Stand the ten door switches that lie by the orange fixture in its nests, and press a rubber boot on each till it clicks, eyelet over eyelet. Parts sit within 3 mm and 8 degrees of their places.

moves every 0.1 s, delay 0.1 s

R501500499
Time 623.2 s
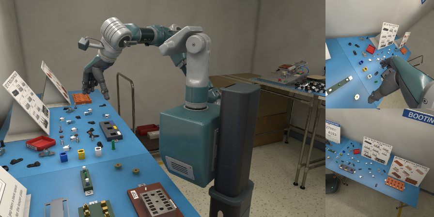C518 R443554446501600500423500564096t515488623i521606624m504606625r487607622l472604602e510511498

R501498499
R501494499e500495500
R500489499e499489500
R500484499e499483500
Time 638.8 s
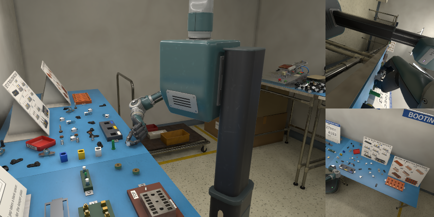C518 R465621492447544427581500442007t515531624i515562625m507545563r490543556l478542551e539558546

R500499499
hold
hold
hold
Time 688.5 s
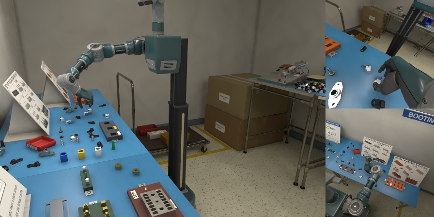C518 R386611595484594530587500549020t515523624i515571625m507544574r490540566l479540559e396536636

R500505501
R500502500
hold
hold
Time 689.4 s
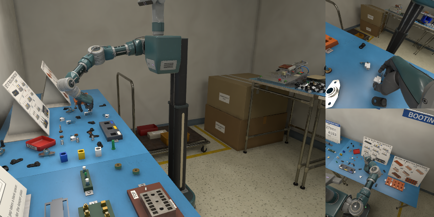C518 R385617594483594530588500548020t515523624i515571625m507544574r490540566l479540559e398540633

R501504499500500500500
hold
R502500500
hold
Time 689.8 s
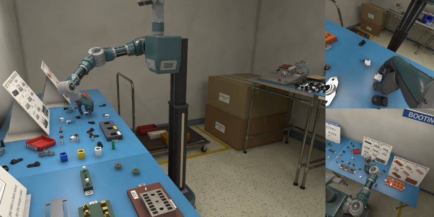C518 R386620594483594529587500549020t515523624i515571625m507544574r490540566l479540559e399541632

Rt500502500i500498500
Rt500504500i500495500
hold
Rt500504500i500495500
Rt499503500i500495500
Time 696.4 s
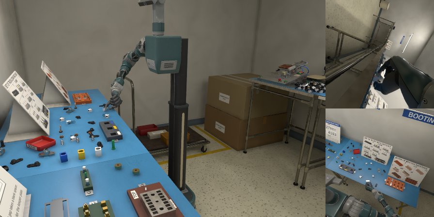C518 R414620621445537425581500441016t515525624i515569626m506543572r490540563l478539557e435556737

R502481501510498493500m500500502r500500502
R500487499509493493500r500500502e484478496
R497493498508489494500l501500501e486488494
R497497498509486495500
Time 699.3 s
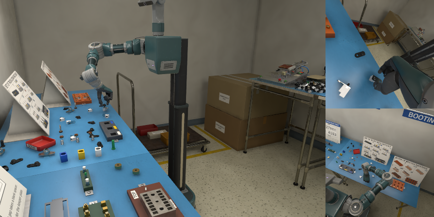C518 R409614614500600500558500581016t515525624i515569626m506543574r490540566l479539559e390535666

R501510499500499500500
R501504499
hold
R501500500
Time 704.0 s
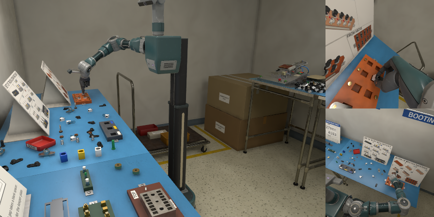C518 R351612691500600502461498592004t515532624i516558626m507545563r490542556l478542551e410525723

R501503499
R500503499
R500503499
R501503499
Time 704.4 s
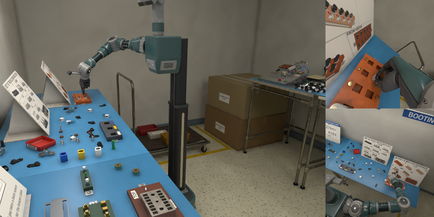C518 R351614691499600503461497592004t515532624i516558625m507545563r490542556l478542551e409526722

R502503499
R502502500
R502501500
hold
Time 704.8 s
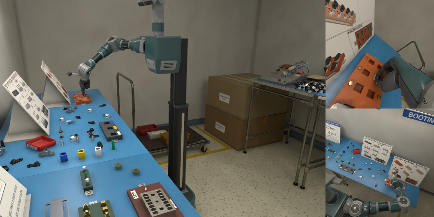C518 R351616691499600503461497592004t515532624i516558625m507545563r490542556l478542551e409526722

hold
Rt501509497i501491497
Rt500502499i500498499
Rt500499500i500501500
Rt500499500i500501500
Rt500498500i500502500
Rt500497500i499502500
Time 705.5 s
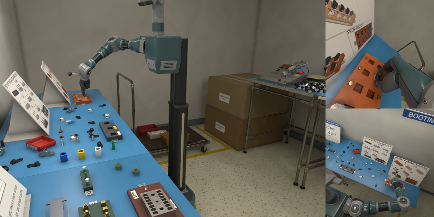C518 R351616691499600503461497592006t515531624i516560626m507545563r490542556l478542551e409526722

Rt500493500i499509500m500500502r500499502l500499501
Rt500488500i499513499m500497504r500497503l501498505
Rt500488500i500514499m500499507r500499506l500499504
Rt500490501i500506500m500500506r500499504l501498504
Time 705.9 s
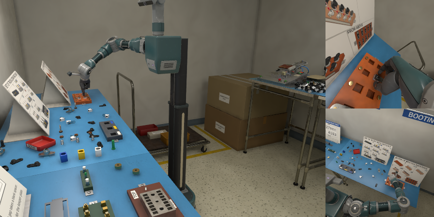C518 R351616692499600503461497592018t515523624i515570625m507543566r490540559l478540554e409527722

R501497499i500500501m499501506r500500503l500499504
R501487500498500499500i500497501r500500502l501499504
R504478496497499499500t500501500i500497500m500500503r500500502
R512478483498495501500t500506500r500500502
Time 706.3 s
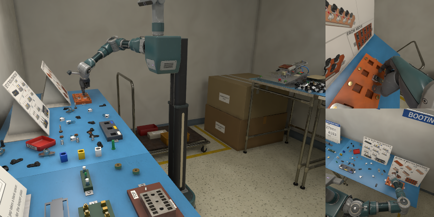C518 R351612691500600501461500592028t515515625i515573626m506543573r490540563l479539558e410526723

R522484468499491503500t500507500r500500502
R529488455498489504500r500500502
R532490449498487504500e493496492
R534492447497486504500e489496486
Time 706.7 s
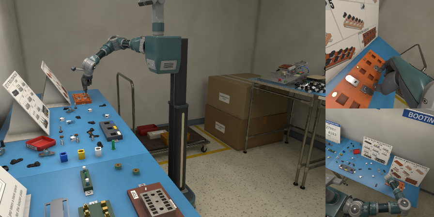C518 R360606677496600498450500586020t515522625i515571625m507543574r490540565l479539559e411524724

R534494448497486504500e487497484
R535496448497486504500e484500479
R534496448497486504500e482502474
R534498448496486503500e481501469
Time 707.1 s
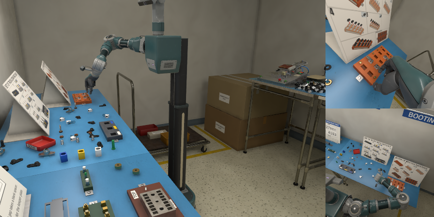C518 R374604655491599493433500574020t515522625i515571625m507543574r490540566l479539559e405523716

R534499448496486503500
R534499448496486503500
R534501448496486503500
R534503448496486502500
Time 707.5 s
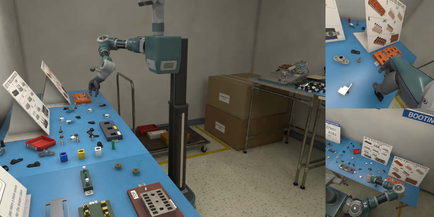C518 R388603633489598485419500559020t515522625i515571625m507543574r490540566l479539559e396524701

R534504448495486502500
R534505449495486502500
R534506449495486502500e494513448
R533508449495486502500e498512446
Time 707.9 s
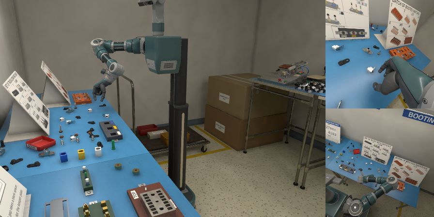C518 R402605611490597477409500542020t515522625i515571625m507543574r490540566l479539559e390530680

R532509450495486502500
R529510456496488501500
R524509463496490501500
R518509473497492501500
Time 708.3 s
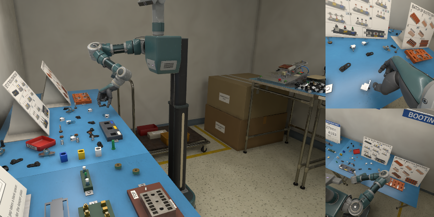C518 R415609591493595469403500524020t515522625i515571625m507543574r490540566l479539559e390535658

R512509482498495500500
R507508491
R503507497
R501505500
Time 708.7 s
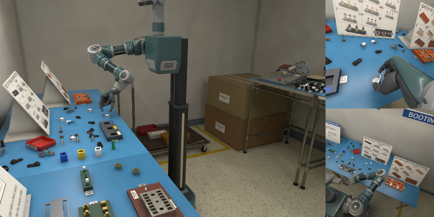C518 R419613585494594466402501518020t515522625i515571625m507543574r490540566l479539559e392539650

hold
hold
hold
R501509499500499501500
R501518498
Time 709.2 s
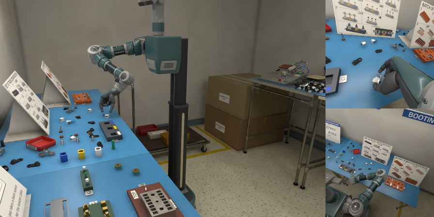C518 R419614585494594466402501518020t515522625i515571625m507543574r490540566l479539559e392540650

R502518499501500501500
R502511499
R501505500
hold
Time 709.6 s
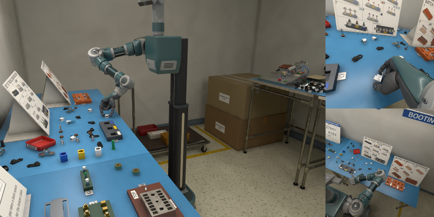C518 R419620584493594467402499518020t515522625i515571625m507543574r490540566l479539559e393544648

hold
hold
Rt500503500i500497500
Rt500505500i500495500
Rt500505500i500495500
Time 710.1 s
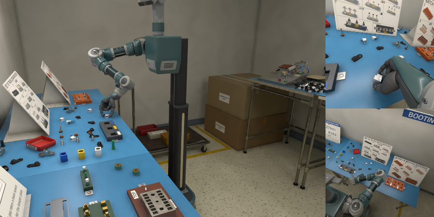C518 R419621585493594467402499518019t515523625i515571625m507543574r490540566l479539559e393544649

Rt500505500i500495500
Rt500505500i500495500
Rt499505500i500495500
Rt500505500i501495500
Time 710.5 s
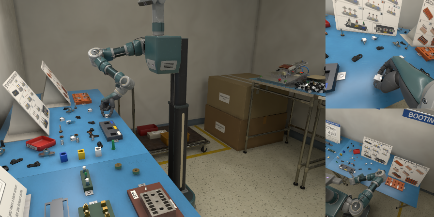C518 R419620585493594467402499518010t515529625i515565626m507543574r490540566l479539559e393544649

Rt500504499i500496499
Rt501509497i501491497m500500498r500501498l500501498
Rt501514495i502486495m500500497r500500497l501500497
R501498499m500500497r500500497l501500497
R502488499t501515495i502486495m500500497r500500497l501500497
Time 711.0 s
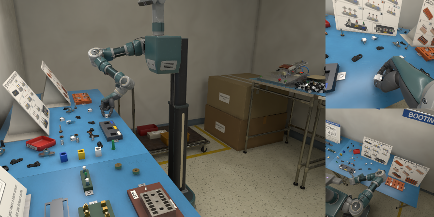C518 R418620585493594467402499518007t515531624i515562625m507544572r490540564l479539558e393544649

R501477501500502499500m500500497r500500497
R498475512501510499500m500500497r500500497l500500498e496484505
R496479523504519498500m500500497r500500497l500500498e497480500
R495485529507528497500e498475493
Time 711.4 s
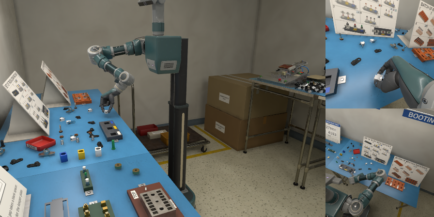C518 R418613586493594467403500523006t515532624i515562625m507544569r490540560l479539555e392539650

R494488529509533496500m500500497r500501498l500501498e500475490
R494492525510535494500e501478491
R495495520510535492500m500500497r500501498e500482495
R495498516510534490500
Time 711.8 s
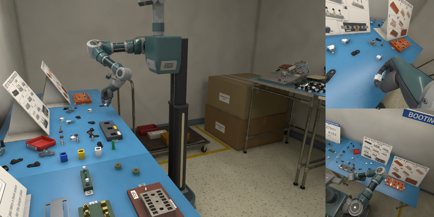C518 R415608599487598483422501562006t515532624i515562625m507544565r490541558l479540552e392530647

R496499513509534488500m500501498r499501499l500501499
R496500512507534487500
R496500510505534486500
R496501509504533485500r500502499l500501500e497483510
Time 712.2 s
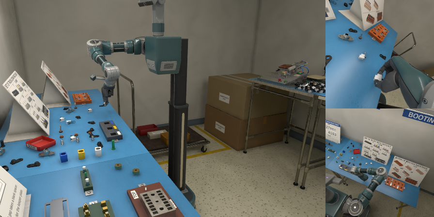C518 R413608606499600499461501592007t515532624i515562625m507545563r490541556l478541551e391531650

R497502508502532485500
R497501506500533486500
R498503509498533484500
R497502509496533485500
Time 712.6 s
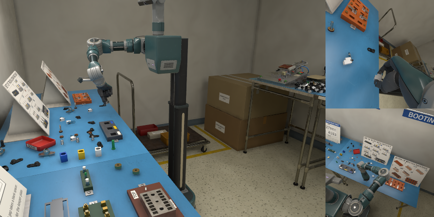C518 R412608609520598498509501600007t515532624i515562625m507545563r490543556l478542551e390529657

R498503508495532485500
R499503506493532486500
R500504506491532487500
R501504507489533488500
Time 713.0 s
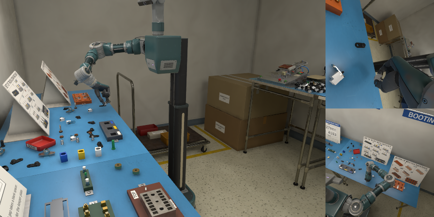C518 R411609612536591477554500584007t515532624i515562625m507545563r490543556l478542551e390535674

R502504507488533489500
R502504507487532491500
R502505506486532493500
R503506505485532494500
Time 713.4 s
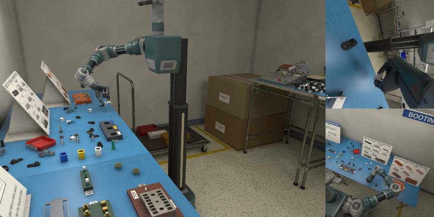C518 R411611613531579447587500550007t515532624i515562625m507545563r490543556l478542551e396541696

R504506504484532496500
R505506504484532498500
R506506503483533500500
R506506502483533502500
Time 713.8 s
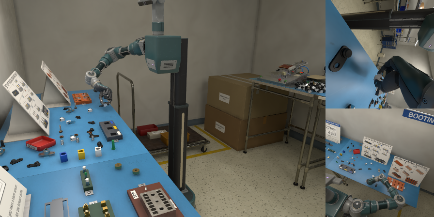C518 R411613615504563422600500505007t515532624i515562625m507545563r490543556l478542551e408546717

R506507501484532504500
R505507501486529505500
R505507500488525505500t502514496
R505507500491519505500
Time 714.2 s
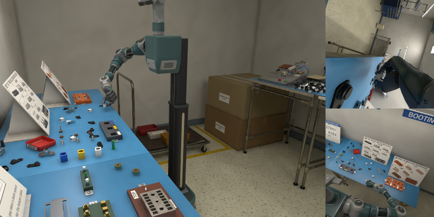C518 R411615615464544418592499460007t515532624i515562625m507545563r490543556l478542551e422549731

R504507499494513504500
R503509498497507503500
R502512499
R501509499
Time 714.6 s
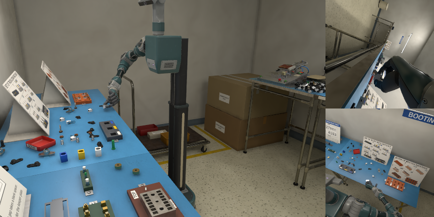C518 R411618616445535424581500442007t516532624i515562625m507545563r490543556l478542551e431557734

hold
hold
hold
R501500499
R501503499
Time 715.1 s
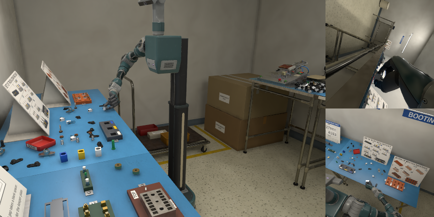C518 R411620616445534424581500441007t516532624i515562625m507545563r490543556l478542551e432559734

R501504500500500501500
R501504500
R501503499
hold
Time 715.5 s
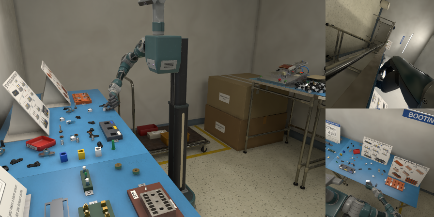C518 R411622616445533424581500441007t515532624i515562625m507545563r490543556l478542551e432560734

R501499499
hold
hold
hold
